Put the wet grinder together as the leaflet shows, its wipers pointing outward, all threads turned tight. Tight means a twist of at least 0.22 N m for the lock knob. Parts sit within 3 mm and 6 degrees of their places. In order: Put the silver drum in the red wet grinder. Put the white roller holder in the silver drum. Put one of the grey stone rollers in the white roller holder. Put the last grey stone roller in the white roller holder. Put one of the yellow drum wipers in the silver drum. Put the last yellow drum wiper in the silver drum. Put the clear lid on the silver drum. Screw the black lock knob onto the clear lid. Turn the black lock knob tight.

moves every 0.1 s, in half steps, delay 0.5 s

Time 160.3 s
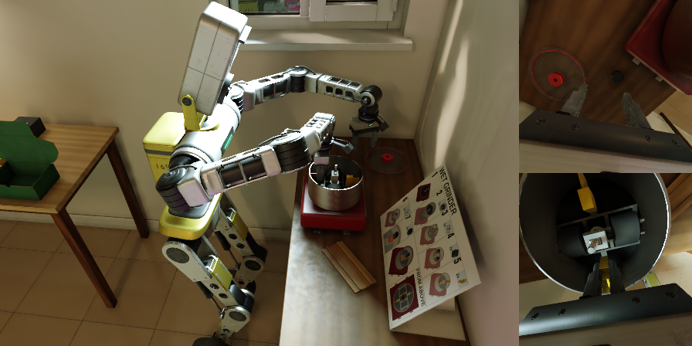C541 R535716493500600501486501401013e506639430 L581718536501600500402501478062e521666576

hold
R500500500
hold
hold
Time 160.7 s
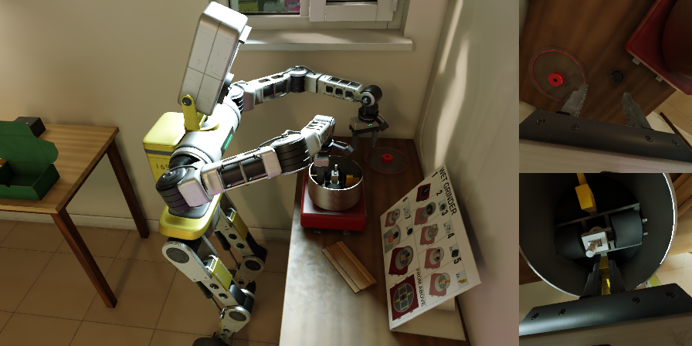C541 R535718493500600501486501401013e506640430 L581718536501600500402501478062e521666576

R500500500500500500517
hold
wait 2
R500490500 L507506504499492499500
R500472500 L523514514500476494500
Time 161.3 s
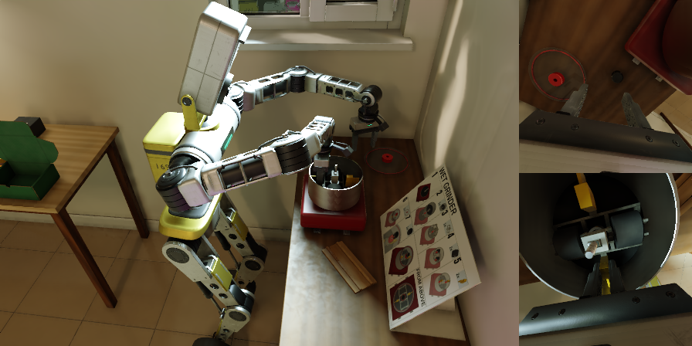C541 R535718493500600501486501401018e506640430 L581718536501600500402501478062e521666576

R499456496 L540524528499460490504
R497444489500504500500 L552536541496446487500
R493442470500510497500 L562544551493440484500
R487450445499516493500 L568542554489442483500
R482464419499522493500 L572540552482444482504
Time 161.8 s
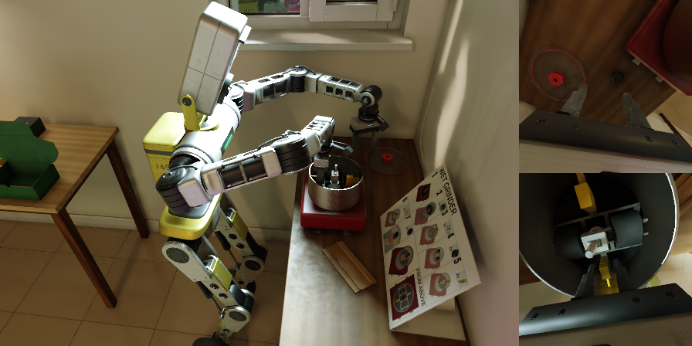C541 R535717493500600501486501401030e506639430 L582719537502600500404501473062e521666576

R476478402500526492500 L572542549477446483500
R472490393500528492500 L562546542477454486500
R472496390500524494500 L550544530482464487500
R472500390500520497500 L533534518487478490500
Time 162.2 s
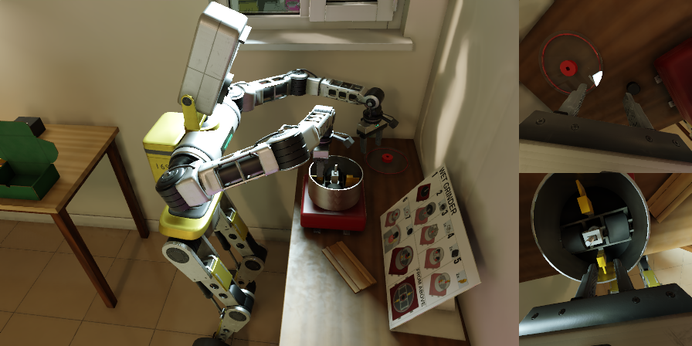C541 R534706490501600501482501402030e504633426 L592726544510600499419507442066e521669575

R469502390501520501500 L516516507494490494500
R467504391501522507500e442498414
R467504391501526510500
R470502400501526510500
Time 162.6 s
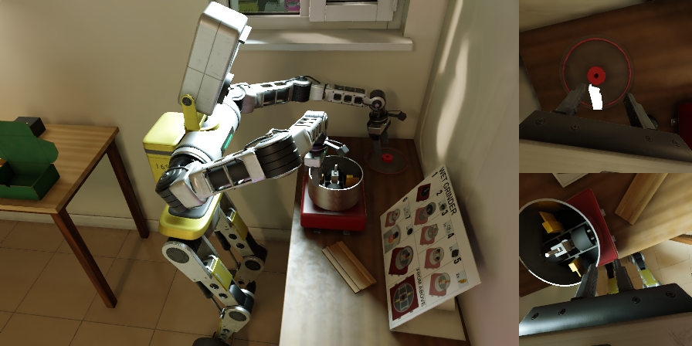C541 R528701466509600500462503407030e494623401 L608737556524596489452502412070e524675569

R474502415500524511500
R483502443499518510500
R493500476500510506500
hold
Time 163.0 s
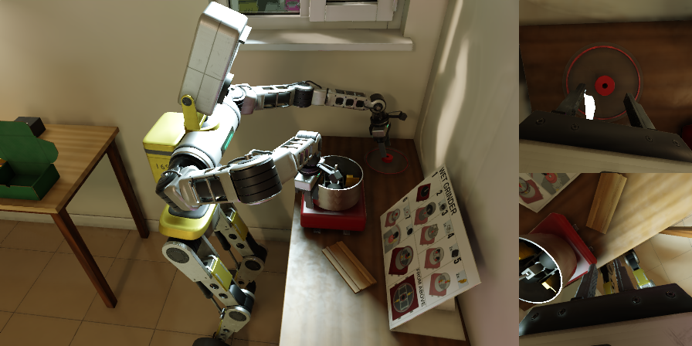C541 R522701445508600500450504414030e485622386 L611740557528595487458500409070e524677568

hold
hold
L504510499
L507520499
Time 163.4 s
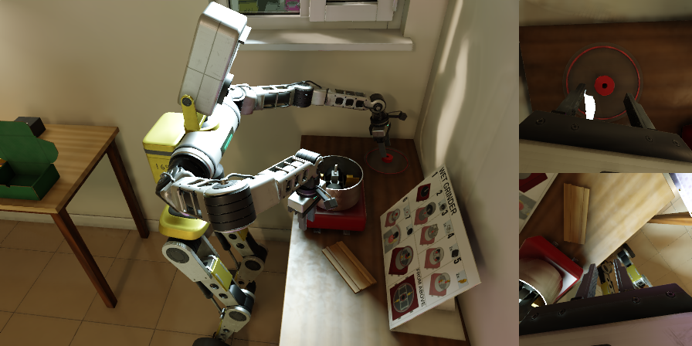C541 R517701427501600500435501424030e474625373 L611740557528595487458500409070e524677568

L510530496
L513532496
L511530497
L508524497
